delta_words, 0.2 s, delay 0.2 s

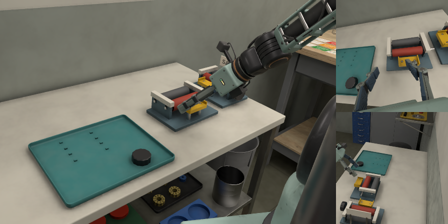R 106 413 792, -53 74 42, 62 0 79, 90. Camera 517, 4 50 87, 100 -7 0

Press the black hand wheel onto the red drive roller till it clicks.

R left 27 down 2 near 57 tipaway 5 ccw 13 tipleft 9
